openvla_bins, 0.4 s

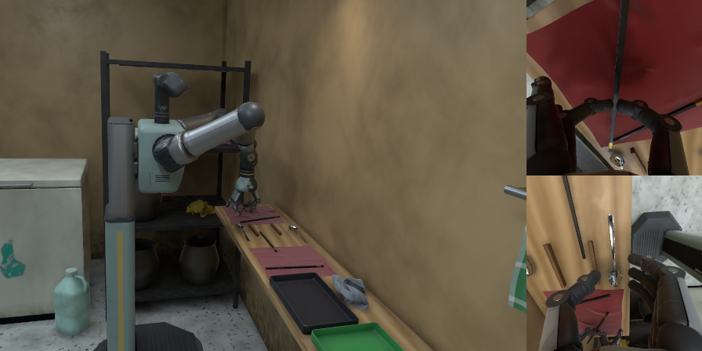R -77 145 1896, -7 97 23, -95 1 -31, 40, tips 0 -29 145, 23 28 147, 0 28 147, -23 28 147. L -86 153 2195, -9 97 22, 98 13 -16, 3, tips 0 12 129, 23 -92 138, 0 -8 130, -23 -87 141. Base. Camera 691, 6 -97 -23

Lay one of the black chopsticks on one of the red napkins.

128 128 128 128 128 128 81 128 128 128 128 128 128 128 128 128 128 128 128 122 130 126 131 88 123 0 128 128 128 128 128 128 128 128 128 128 128 128 128 128 128
